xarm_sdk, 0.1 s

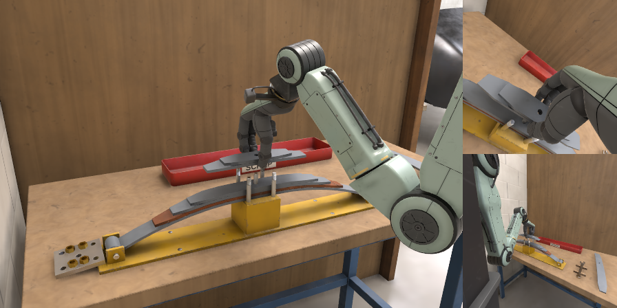R 536 -96 181, 2 -1 -100, 85 -52 2, 39, tips 19 27 149, 31 84 150, 8 85 150, -14 51 68. Base. Camera 85 653 516, 53 -77 -35, -82 -57 0
arm.set_servo_cartesian([535.6, -95.8, 180.9, 178.7, 0.0, 58.5])
arm.set_gripper_position(287)
arm.move_thumb(19.5, 26.5, 148.6)
arm.move_index(30.7, 84.4, 150.4)
arm.move_middle(7.8, 84.6, 150.2)
arm.move_ring(-13.5, 51.5, 67.6)
base.move(0.0, 0.0, 0.0)

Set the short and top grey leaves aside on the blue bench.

arm.set_servo_cartesian([535.2, -95.8, 189.1, 178.8, 0.1, 58.5])
arm.set_gripper_position(176)
arm.move_thumb(21.7, 55.0, 140.8)
arm.move_index(29.0, 67.5, 146.2)
arm.move_middle(7.2, 69.8, 145.0)
arm.move_ring(-13.5, 50.6, 68.1)
base.move(0.2, 0.0, 0.0)
